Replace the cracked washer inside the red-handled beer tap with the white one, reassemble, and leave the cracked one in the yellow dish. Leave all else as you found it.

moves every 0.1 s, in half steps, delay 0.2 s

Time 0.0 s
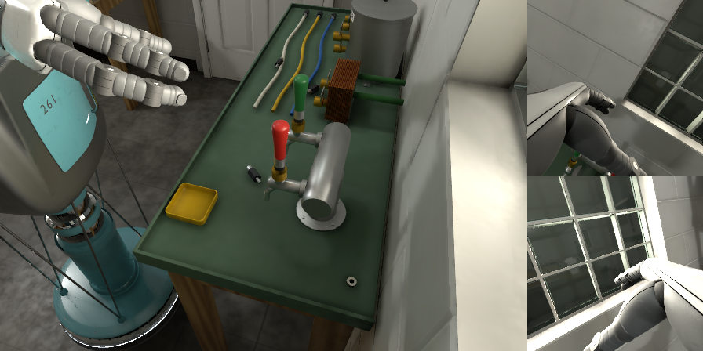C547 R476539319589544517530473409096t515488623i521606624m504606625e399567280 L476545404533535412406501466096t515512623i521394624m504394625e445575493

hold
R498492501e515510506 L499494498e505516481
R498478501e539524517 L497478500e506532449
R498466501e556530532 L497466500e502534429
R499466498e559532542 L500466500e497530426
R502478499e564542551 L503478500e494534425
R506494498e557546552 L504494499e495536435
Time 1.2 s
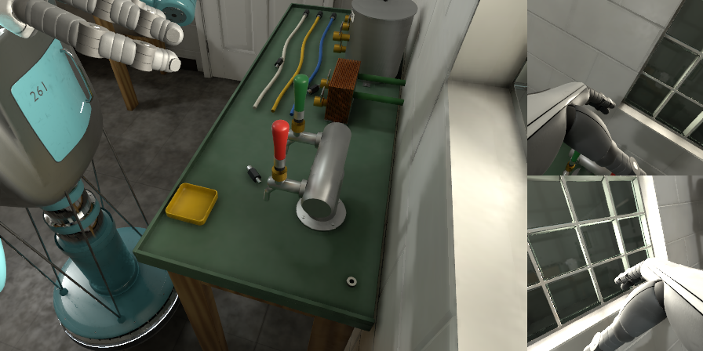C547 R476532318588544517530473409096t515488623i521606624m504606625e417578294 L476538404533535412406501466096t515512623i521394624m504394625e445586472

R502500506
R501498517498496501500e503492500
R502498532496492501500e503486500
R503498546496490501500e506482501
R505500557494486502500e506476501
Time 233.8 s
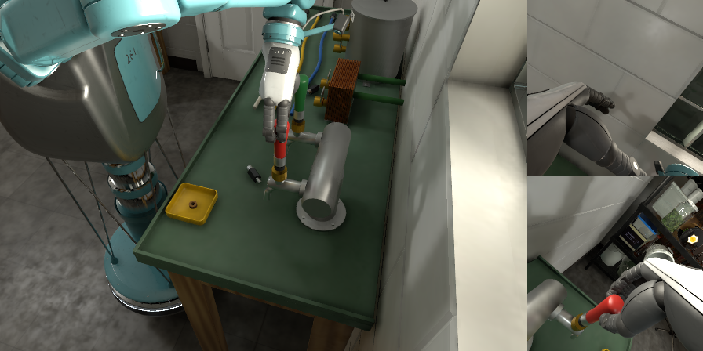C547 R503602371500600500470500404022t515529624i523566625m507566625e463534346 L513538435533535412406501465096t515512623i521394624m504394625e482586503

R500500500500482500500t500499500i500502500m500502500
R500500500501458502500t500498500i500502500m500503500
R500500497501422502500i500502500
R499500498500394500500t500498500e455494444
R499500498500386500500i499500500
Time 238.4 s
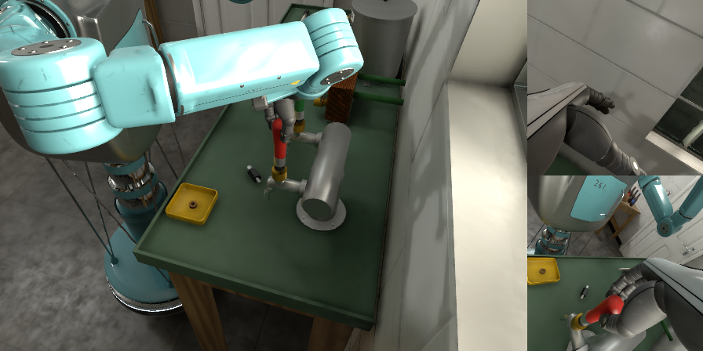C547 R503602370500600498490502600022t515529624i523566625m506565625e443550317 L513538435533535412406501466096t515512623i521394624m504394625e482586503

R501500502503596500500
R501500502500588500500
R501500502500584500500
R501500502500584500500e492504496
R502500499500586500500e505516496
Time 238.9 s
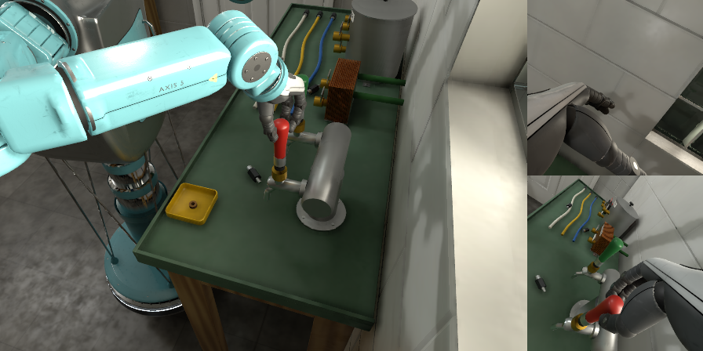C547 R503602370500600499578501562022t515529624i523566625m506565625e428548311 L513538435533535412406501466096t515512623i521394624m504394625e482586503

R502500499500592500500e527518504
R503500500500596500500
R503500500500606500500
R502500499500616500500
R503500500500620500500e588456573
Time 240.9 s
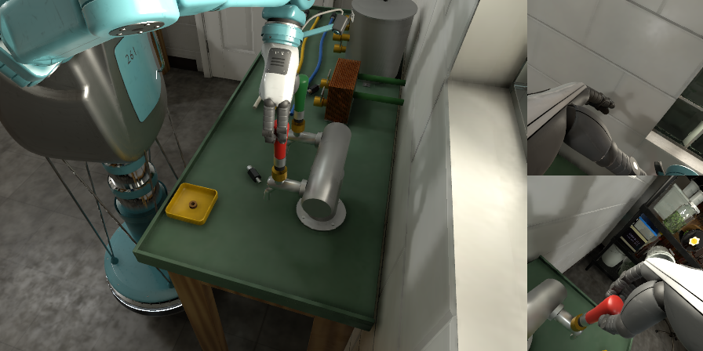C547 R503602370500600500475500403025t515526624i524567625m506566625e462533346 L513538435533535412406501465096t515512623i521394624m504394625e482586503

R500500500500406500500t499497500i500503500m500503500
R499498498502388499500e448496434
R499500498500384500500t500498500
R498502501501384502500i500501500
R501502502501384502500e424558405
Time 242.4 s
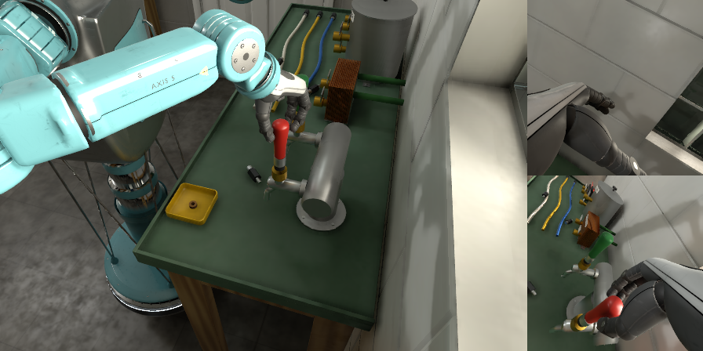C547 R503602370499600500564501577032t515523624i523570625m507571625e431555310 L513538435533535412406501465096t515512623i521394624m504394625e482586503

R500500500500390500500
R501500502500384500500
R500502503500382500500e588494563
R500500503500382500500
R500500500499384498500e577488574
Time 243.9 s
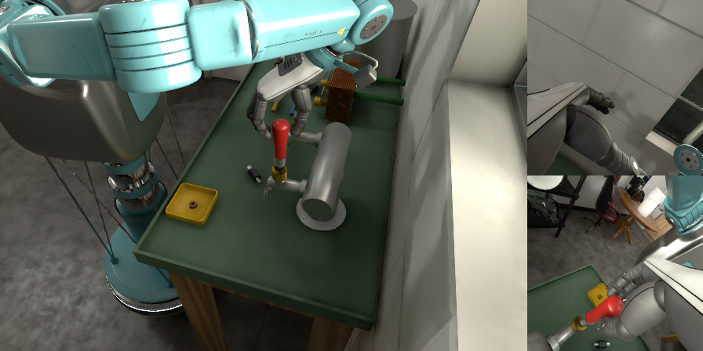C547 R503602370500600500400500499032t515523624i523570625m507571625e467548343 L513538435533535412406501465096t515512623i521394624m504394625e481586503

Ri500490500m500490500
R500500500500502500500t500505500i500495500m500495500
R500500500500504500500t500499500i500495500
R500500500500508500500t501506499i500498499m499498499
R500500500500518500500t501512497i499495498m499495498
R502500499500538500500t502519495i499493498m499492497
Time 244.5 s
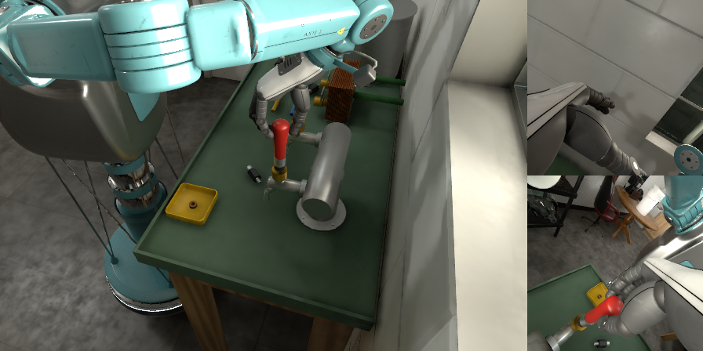C547 R503602370500600500400500502024t515526625i524565626m507566625e467548343 L513538435533535412406501465096t515512623i521394624m504394625e481586503

R500500500500576500500t502517495i499493498e478504466
R500500500500606500500t502517495i499491498m500492497
R500500500500618500500m500492497e445500431
R500500500500620500500
R500500500502620499500i498491497
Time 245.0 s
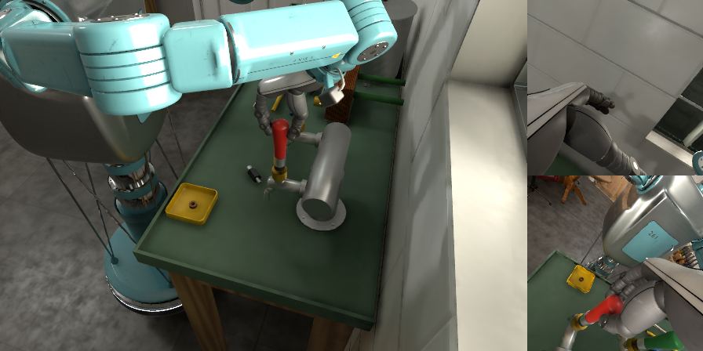C547 R503602370500600499427501569021t515528624i524565626m506565625e459549332 L513538435533535412406501466096t515512623i521394624m504394625e482586503

R500500500502620499500
R500500500500620500500
R500500500500614500500
R500500500502602499500e430496466
R502500499502594499500
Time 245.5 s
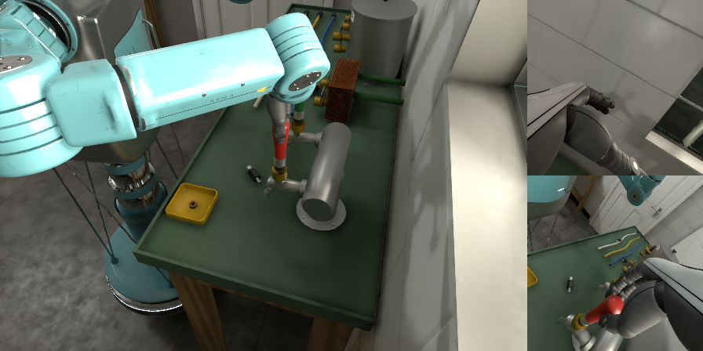C547 R503602370500600499537501593021t515528624i524565625m506565625e437550314 L513538435533535412406501466096t515512623i521394624m504394625e482586503

R502500499502588499500
R500500500501584502500
R501500502501582502500e493506495
R501500502500586500500e512518498
R502500499500594500500e531516506
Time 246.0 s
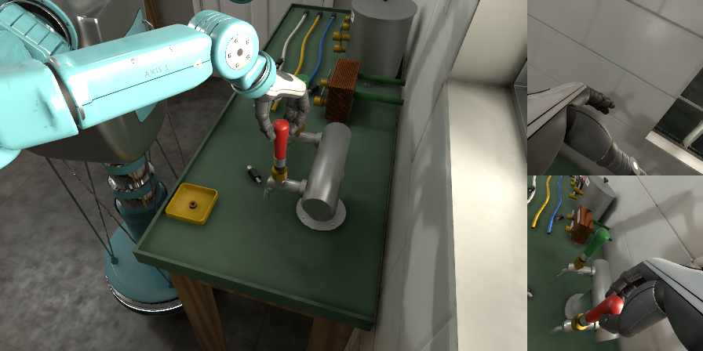C547 R503602370499600500589501546021t514528624i524565625m506565625e428549311 L513538435533535412406501466096t515512623i521394624m504394625e482586503

R502500499500600500500
R502500499500610500500
R502500499500616500500
R503500500500620500500e589454577
R502500499500622500500
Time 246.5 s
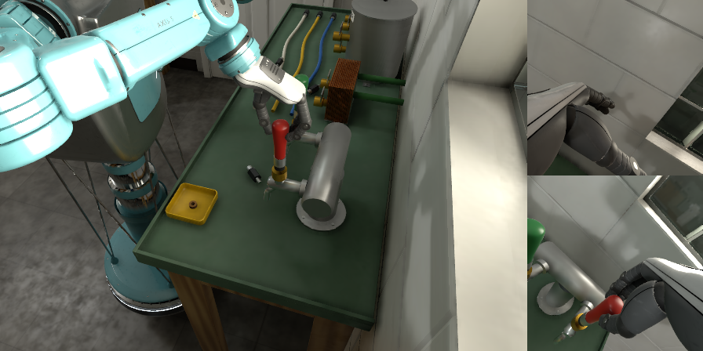C547 R503602370499600501583501444021t514528624i524565625m506565625e443546319 L513538435533535412406501465096t515512623i521394624m504394625e482586503

R500500500498620501500e573466585
R500502500498620501500e558458589
R500500500499620498500e544460585
R500500500499606498500e529468569
R500500500500562500500
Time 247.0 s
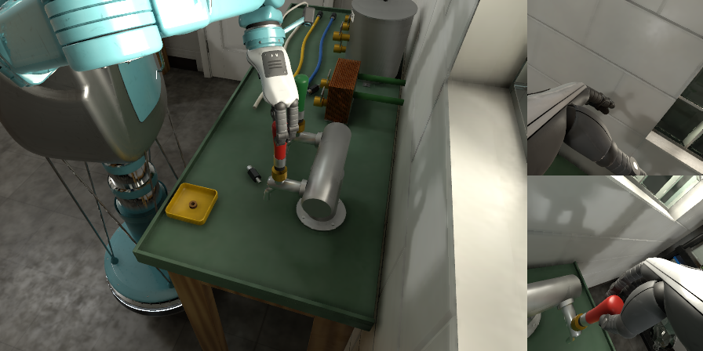C547 R503602370500600500497500400021t514528624i524564625m506565625e461536341 L513538435533535412406501465096t515512623i521394624m504394625e482586503

hold
hold
hold
R500500500500498500500t502511497i499494498m500495498
R500500500500494500500t500503500i500499500m500499500
R500500500500486500500t500499500i500501500m500501500
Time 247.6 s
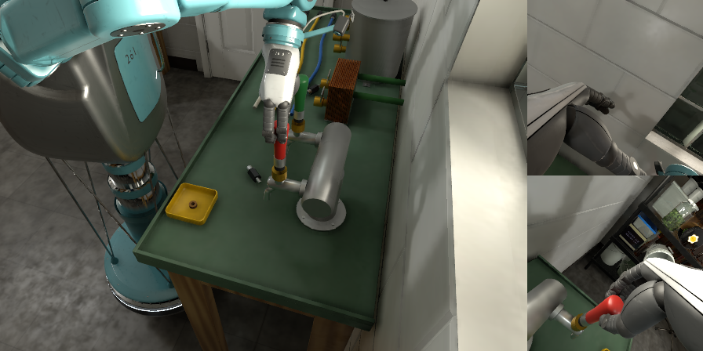C547 R503602370500600500470500404021t514528624i524564625m506565625e463534346 L513538435533535412406501465096t515512623i521394624m504394625e482586503

R500500500500470500500t500499500i500501500m500501500
R502500499500436500500t500498500i500502500m500502500e476488473
R502500499500402500500t500498500i500502500m500503500
R499500498500388500500t499497500i500503500m500503500
R497500500500384500500e436508423
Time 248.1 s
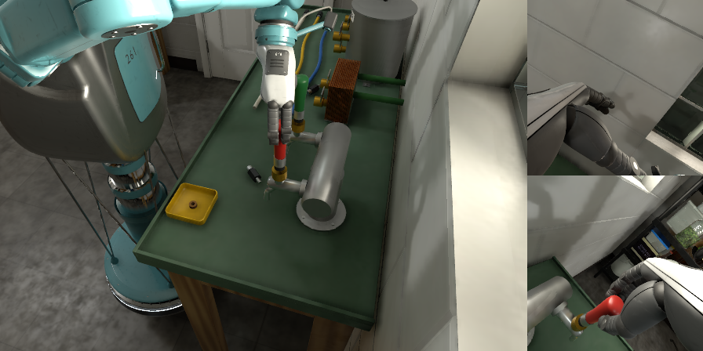C547 R504602370500600500517500401027t514525624i524567625m506568625e458532340 L513538435533535412406501466096t515512623i521394624m504394625e482586503

R500500500500384500500t500499500
R498500501501384502500i500501500m500501500e422552409
R500500500501384502500t501500500
R500500497500386500500i500501500
R502500499502396499500
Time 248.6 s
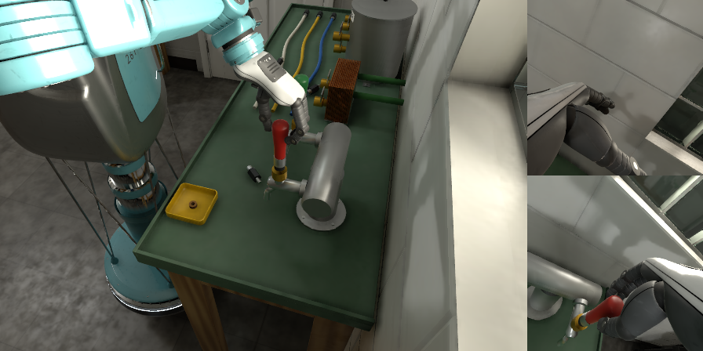C547 R503602371499600500591501459031t514523624i524570625m506570625e439541318 L513538435533535412406501466096t515512623i521394624m504394625e482586503

R502500499502406499500
R502500499500410500500
R502500499500412500500
R502500499500410500500e510530497
R502500499500406500500e531540504
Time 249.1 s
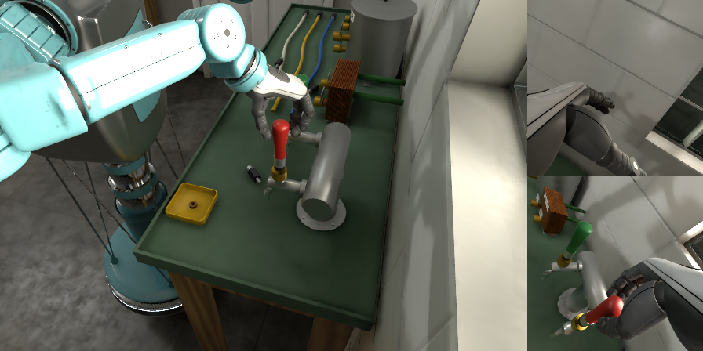C547 R503602370499600500584501555032t515523624i524570625m506570625e429552310 L513538435533535412406501465096t515512623i521394624m504394625e482586503

R500502500500402500500
R498502501500394500500
R498498501500388500500
R501500502500384500500
R501500502500382500500
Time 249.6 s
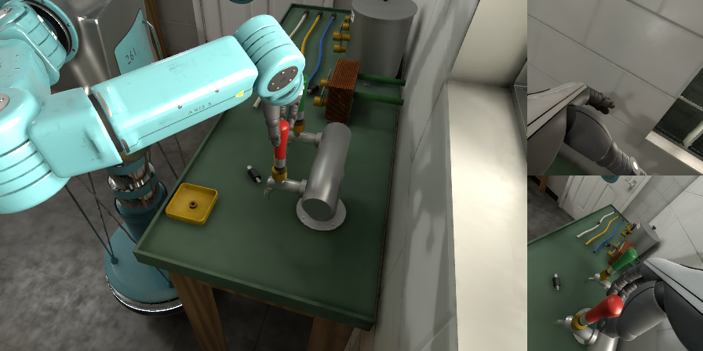C547 R503602370500600499516501599032t515523624i524570625m506570625e442558315 L513538435533535412406501465096t515512623i521394624m504394625e482586503

R498502501500382500500e586492572
R498500501497384500500
R500500500497384500500e563482575
R500502500497382500500e550466573
R502498499497400500500e530450558
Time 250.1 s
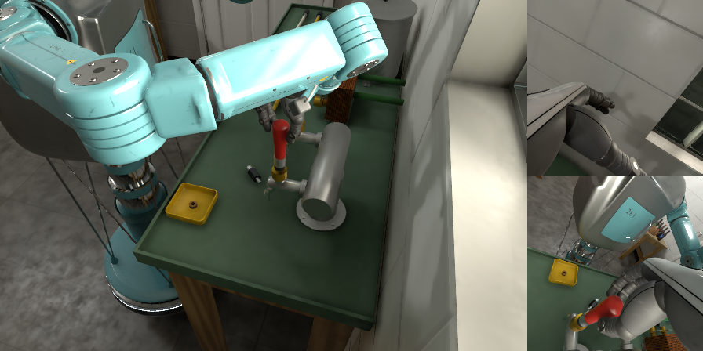C547 R503602371500600501421500561032t515523624i524570625m506570625e463557334 L513538435533535412406501465096t515512623i521394624m504394625e482586503

R500498497497432500500e514454540 Le500500500
R499498498499462498500
hold
R502500499
hold
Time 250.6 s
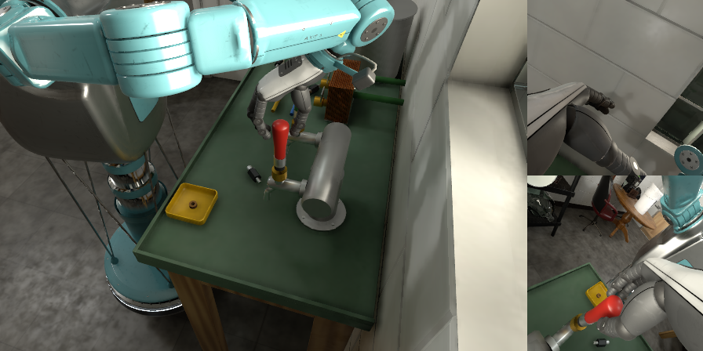C547 R503602370500600501400500499032t515523624i524570625m506570625e467549343 L513538435533535412406501465096t515512623i521394624m504394625e482586503

hold
Rt500505500i500495500m500495500
R500500500500502500500i500490500
R500500500500504500500t500505500i500495500m500495500
R500500500500506500500t501500500i500499500m500495500
R500500500500514500500t501504499i499497499m500498499e496492498
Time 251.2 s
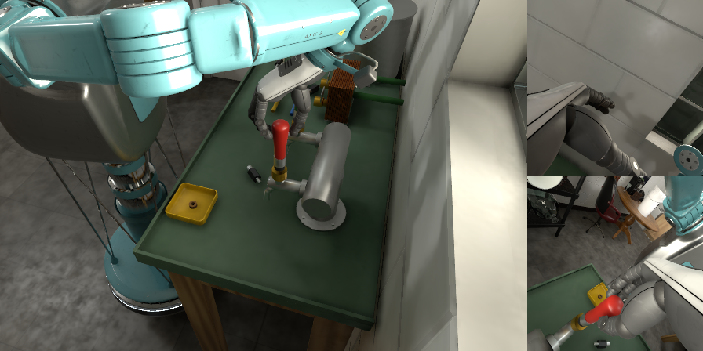C547 R503602370500600500400500500024t515526625i524565626m506566626e467549343 L513538435533535412406501465096t515512623i521394624m504394625e482586503

R500500500500530500500t501510497i499494498m500496498
R500500500500564500500t501513497i499492498m500495498
R500500500500600500500m500495498
R500500500500616500500e451502435
R500500500500618500500t501512497m500495498
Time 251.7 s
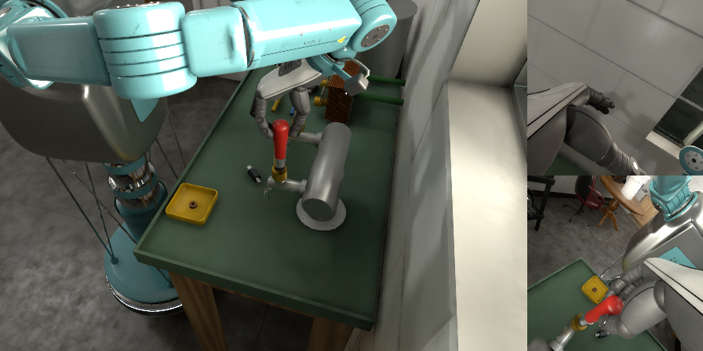C547 R503602370500600500411501546022t515527624i524564625m506565625e463550336 L513538435533535412406501466096t515512623i521394624m504394625e482586503

R500500500500620500500t502513497m500494498e423494426
R502500499500620500500t502515496i498492498
R502500499502620499500t502516496i498491498m499493498
R502500499502618499500t502517495i498491497m499493497
R500500500502606499500
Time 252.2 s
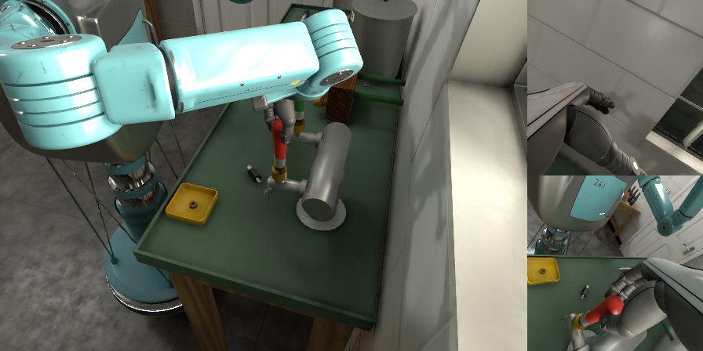C547 R503602370500600499501501600022t515528624i524564626m507565625e443549318 L513538435533535412406501466096t515512623i521394624m504394625e482586503

R500500500502594499500
R502500499500588500500
R500500500501586502500
R500500500503584500500e488506494
R500500500500586500500e505518496
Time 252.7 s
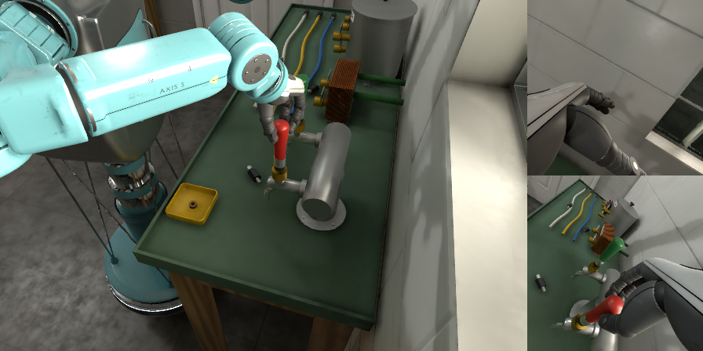C547 R503602370499600499573501568021t515528624i524565625m506565625e429548311 L513538435533535412406501466096t515512623i521394624m504394625e482586503

R502500499500592500500e528520506
R503500500500596500500
R502500499500606500500
R502500499500616500500
R503500500500620500500
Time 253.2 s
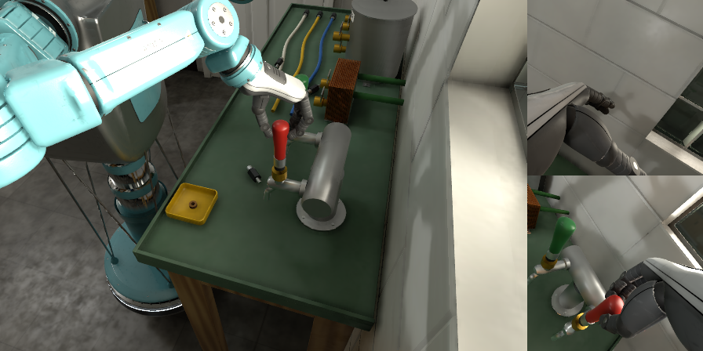C547 R503602370499600500600501491021t514528624i524565625m506565625e437548315 L513538435533535412406501465096t515512623i521394624m504394625e482586503

R502500499499620498500e586458582
R502500499500620500500e574458587
R499500498498620501500t506516496m500492497e561462587
R498500497498622501500e549464584
R499498498499616498500e535466577
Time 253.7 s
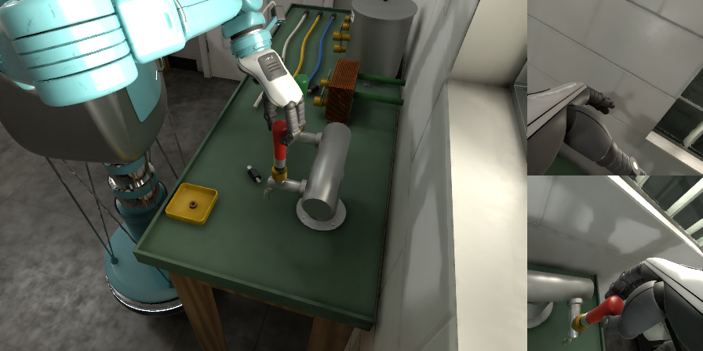C547 R504602370500600501526501404020t510529624i524563625m506565625e458538336 L513538435533535412406501465096t515512623i521394624m504394625e482586503

R501498502499576498500t512516496
hold
R506498501502506499500t516515496i498490497m499496498
hold
hold
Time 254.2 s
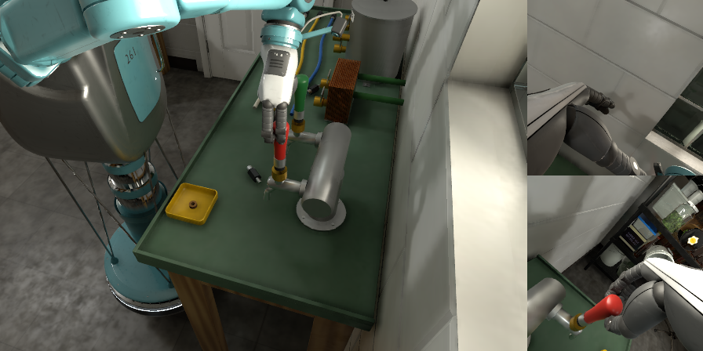C547 R503602370500600500471500404018t507530623i524564625m506563624e463534346 L513538435533535412406501465096t515512623i521394624m504394625e482586503

R500500500500500500500
hold
R503500500
Rt515515496i497488497m500498500
hold
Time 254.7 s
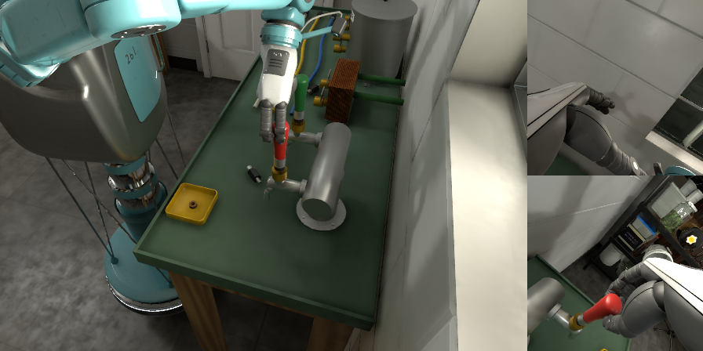C547 R502602371499600499470499405017t510530623i525565625m505561623e463534346 L513538435533535412406501465096t515512623i521394624m504394625e482586503

Rt510511497i498491497m500499500
R509500498t502503499i500497499m500500499
R510498497t499499500i500500499m500501500
Rt500499500i500501500m500502500
Rt501498500i500502500m500502500
Rt502498500i500503500m500502500
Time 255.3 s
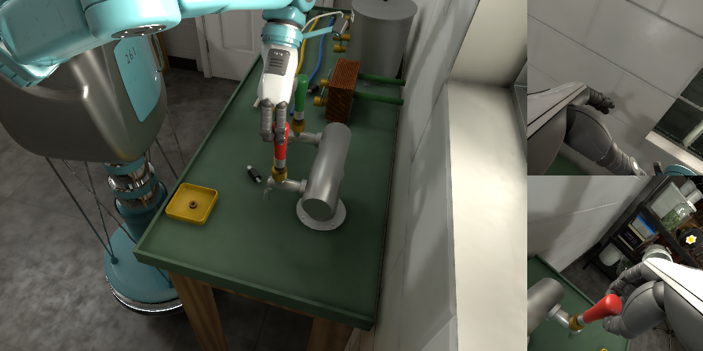C547 R503602370499600499470499405021t508528623i525566625m505562624e463534346 L513538435533535412406501465096t515512623i521394624m504394625e482586503

Rt503494500i500506500m500507500
R503502500502498499500t505487501i500511500m501515501
Rt505483501i499514500m501521501
Rt504482501i499517500m501520501
R500500500t502487500i499513500
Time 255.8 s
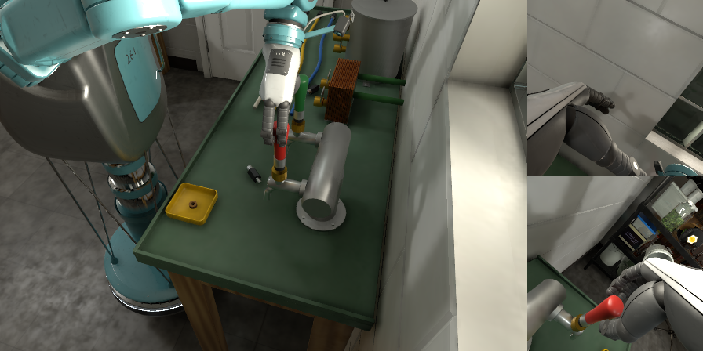C547 R503602370500600500470500404052t514513625i524580626m506581625e463534346 L513538435533535412406501465096t515512623i521394624m504394625e482586503

hold
hold
hold
hold
hold
R500498500
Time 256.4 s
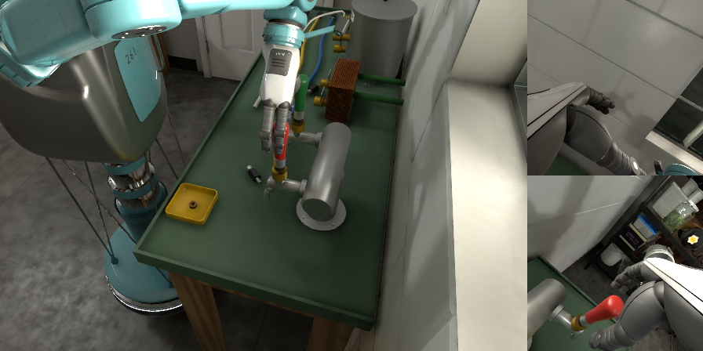C547 R503602370500600500471500404072t515503624i524590626m506590625e463534346 L513538435533535412406501465096t515512623i521394624m504394625e482586503

R500488500
R500476500
R500464500e488472507
R499452498499498496500e479458509
R492436496496492488500e465452497
R483426488493482478500
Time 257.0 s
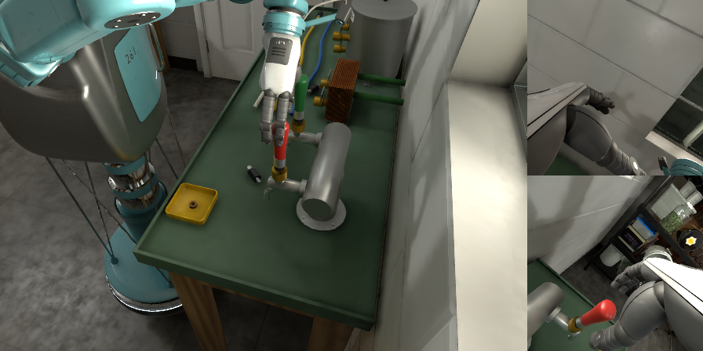C547 R504595370501600500471500404072t515503624i524590626m506590625e460529347 L513538435533535412406501465096t515512623i521394624m504394625e482586503

R469424474487474467500
R457430462482470461500
R451442455480470459500
R453456453481474464500
R462470461484482474500
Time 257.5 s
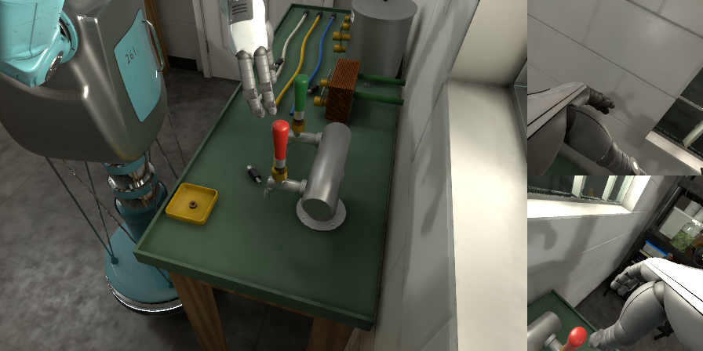C547 R496576362532594491493493400072t515503624i524590626m506590625e441519335 L513538435533535412406501466096t515512623i521394624m504394625e482586503

R472480474489490486500
R486490486
R496498495
R500502500500500500500
hold
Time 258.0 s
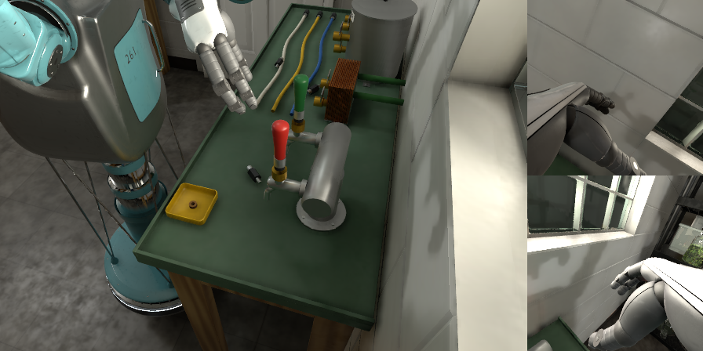C547 R490570356545588488501486401072t515503624i524590626m506590625e431521327 L513538435533535412406501466096t515512623i521394624m504394625e482586503

R500500500
hold
hold
hold
hold
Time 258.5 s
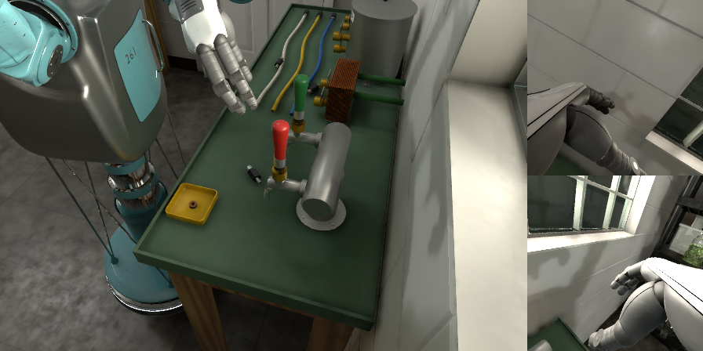C547 R490571356546588488501486401072t515503624i524590626m506590625e431521327 L513538435533535412406501465096t515512623i521394624m504394625e482586503

hold
hold
hold
hold
hold
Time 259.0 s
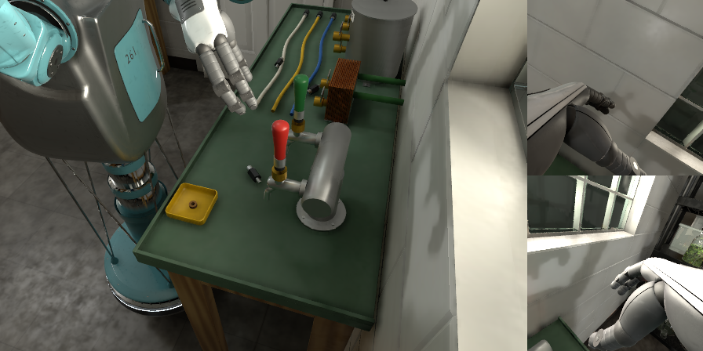C547 R490571356546588488501486401072t515503624i524590626m506590625e431521327 L513538435533535412406501465096t515512623i521394624m504394625e482586503

done
